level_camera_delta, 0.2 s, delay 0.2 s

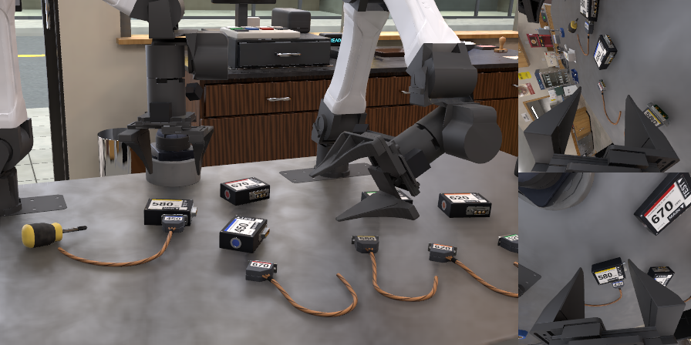R -124 318 964, 3 99 -11, 100 -4 -8, 75. L 112 309 838, -80 51 -32, 54 84 2, 75. Camera 385, 1 32 95, 100 -3 0

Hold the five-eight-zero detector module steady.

R500503494500498501500 L500500500
